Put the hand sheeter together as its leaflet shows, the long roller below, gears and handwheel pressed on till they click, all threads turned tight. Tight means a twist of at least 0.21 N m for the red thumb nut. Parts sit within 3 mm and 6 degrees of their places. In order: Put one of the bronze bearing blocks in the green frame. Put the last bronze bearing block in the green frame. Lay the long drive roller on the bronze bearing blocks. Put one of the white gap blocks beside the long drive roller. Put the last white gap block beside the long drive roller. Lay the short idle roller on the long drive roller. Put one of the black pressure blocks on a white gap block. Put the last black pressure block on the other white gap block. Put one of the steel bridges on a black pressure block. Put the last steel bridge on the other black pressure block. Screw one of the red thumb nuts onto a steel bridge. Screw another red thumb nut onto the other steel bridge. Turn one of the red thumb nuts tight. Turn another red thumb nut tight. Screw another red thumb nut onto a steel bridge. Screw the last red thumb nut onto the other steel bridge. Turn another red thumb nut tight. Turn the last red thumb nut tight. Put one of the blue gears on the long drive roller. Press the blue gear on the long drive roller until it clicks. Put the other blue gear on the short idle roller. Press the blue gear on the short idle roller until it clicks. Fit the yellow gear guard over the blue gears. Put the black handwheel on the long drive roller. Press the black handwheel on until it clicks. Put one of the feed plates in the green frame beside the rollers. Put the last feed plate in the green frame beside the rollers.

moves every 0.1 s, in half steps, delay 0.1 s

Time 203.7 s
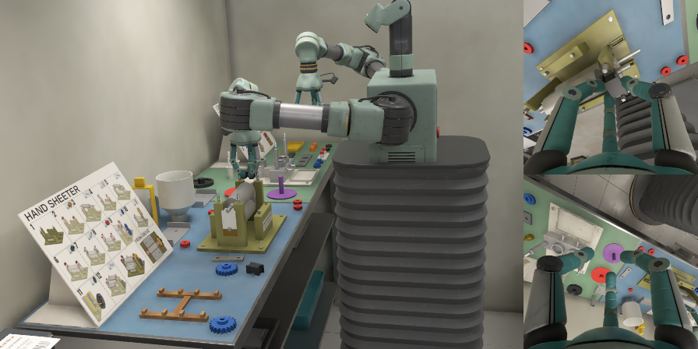C516 R533598764500600500467500405041t500464647i521512647m479513646e590560800 L478623687498600502526499597020t500525648i512491647m489491647e479564615

hold
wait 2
L502498494
hold
hold
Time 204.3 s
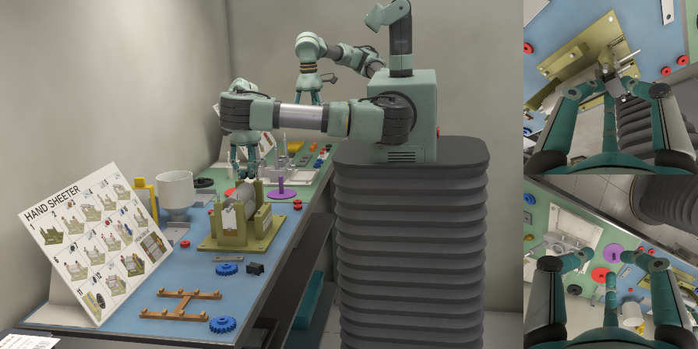C516 R533598764500600500467500405041t500464647i521512647m479513646e590560800 L478623686498600502526499597020t500525648i512491647m489491647e479564615

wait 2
L502500496503500499500
L502502496506500500500
L502506496
L503506497
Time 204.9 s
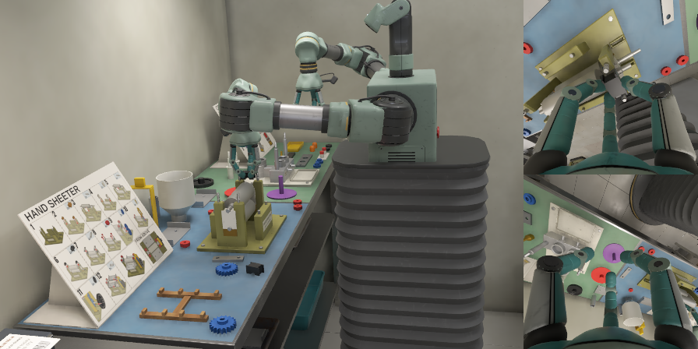C516 R533598764500600499467500405041t500464647i521512647m479513646e590560800 L478623686499600503526498597020t500525648i512491647m489491647e479564614

L503508497
L503510499
L501510498
L501510498
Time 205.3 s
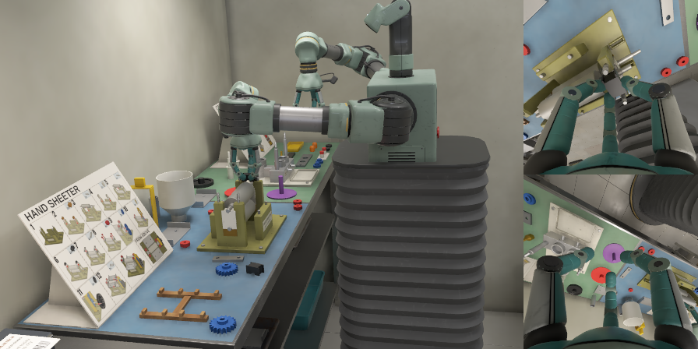C516 R533598764500600500467500405041t500464647i521512647m479513646e590560800 L478625686498600504526496597020t500525648i512491647m489491647e479566613

L502510496
L502510496
L502508496
L502508496
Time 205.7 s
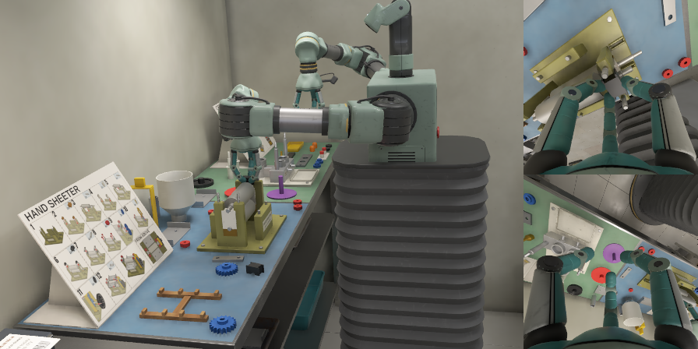C516 R533598764500600500467500405041t500464647i521512647m479513646e590560800 L478628686498600504526496597020t500525648i512491647m489491647e479568613

L502508496
L502510496
L502510496
L502510496
